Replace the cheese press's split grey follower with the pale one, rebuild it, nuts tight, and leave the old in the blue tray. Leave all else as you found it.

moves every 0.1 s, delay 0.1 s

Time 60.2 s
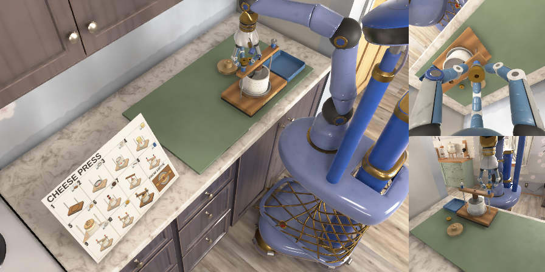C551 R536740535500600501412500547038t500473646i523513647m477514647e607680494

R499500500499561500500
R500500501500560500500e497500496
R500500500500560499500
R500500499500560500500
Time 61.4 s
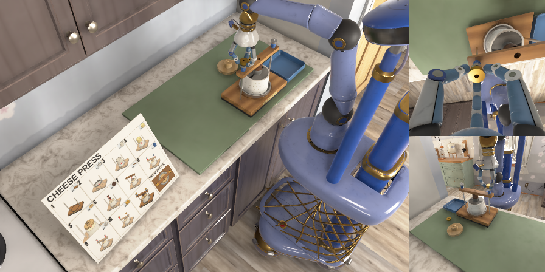C551 R536740535500600500600500503030t500476646i520511647m480512647e606680493

R500500500500502500500t500504498i492497496m507495496
R500500500t500509496i485493493m514491493
Rt500513494i480490490m519488490
Rt500512494
hold
Rm518490490
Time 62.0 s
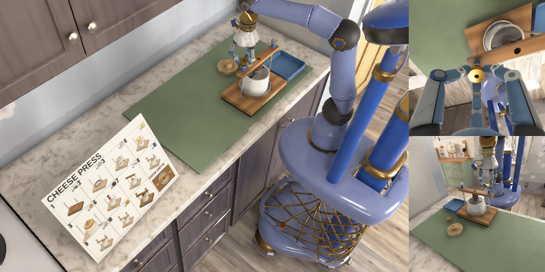C551 R536740535500600500600500498026t500479646i518510646m482511646e606680493

R499498499i482490491
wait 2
R500498500500475500500
R500498500500450500500
R500498500500440501500
R500498500500440501500
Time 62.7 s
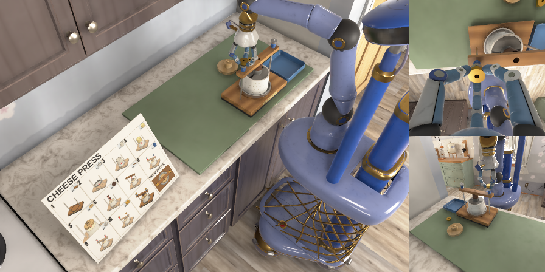C551 R536740535501600500594499533026t500479646i518510646m482511646e606680493

R500498500500439501500
R499498499500440501500
R500498499500439500500
R500498499500439500500
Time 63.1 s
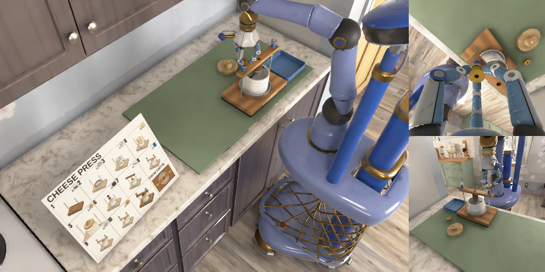C551 R536740535500600500534500594026t500479646i518510646m481510646e607680493

R500498500500439500500
R500498500500440501500
R500498500500440501500
R500498499500439500500m519492491
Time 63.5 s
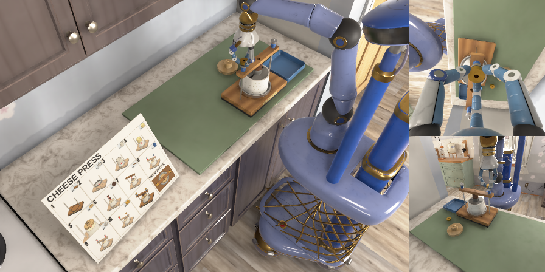C551 R536740535500600501447499585026t500478646i518510646m481510646e607680494

R500498499500440500500
R500498500500440500500
R500498500500439500500
R500498500500440500500
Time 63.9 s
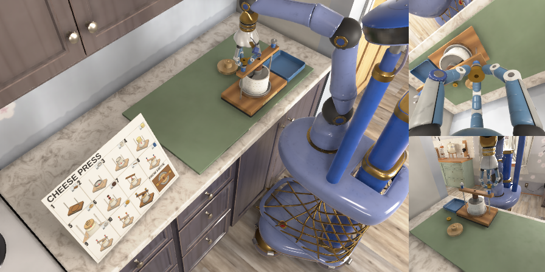C551 R536740535499600500401499512026t500478646i518509647m482511646e607680494

R500498499500439500500
R500498500500439500500
R500498500500440501500
R500498500500439501500
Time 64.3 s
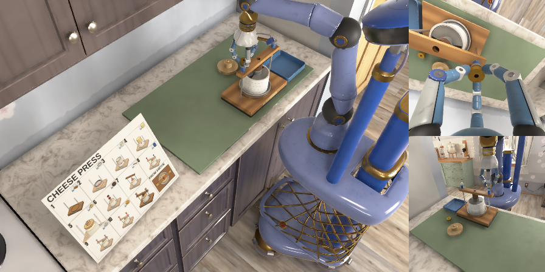C551 R536740535500600500429500430026t500478646i518509647m482511646e607680495

R500498500501439500500
R500498500501440500500t500509496i486494493m513493494
R500498500500439501500t500503499i495498498m504497498
R500498500500443501500t500499500i501500500m499500500
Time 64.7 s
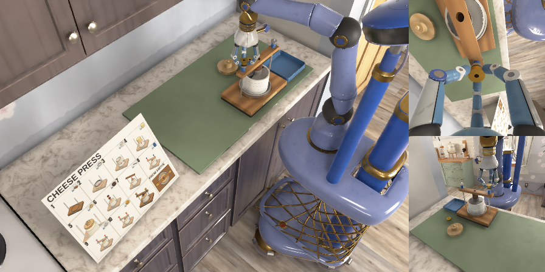C551 R536740535500600500510500401026t500478646i519509647m482511646e607680495

R500499500500464500500t500498500i501500500m499501500
R500499500500487500500t500498500i501500500m499501500
Rt500498500i501500500m499501500
Rt500498500i502500500m498501500
